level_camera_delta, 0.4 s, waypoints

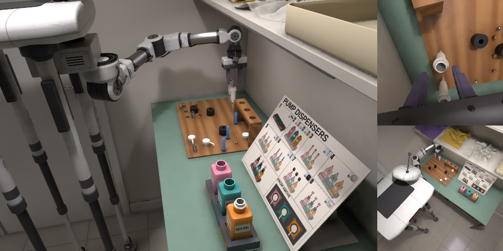R 186 534 1280, 0 100 0, -99 0 -16, 42. Base. Camera 703, -3 52 86, 100 6 0

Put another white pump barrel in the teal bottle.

R499530499500500500500 B500500500
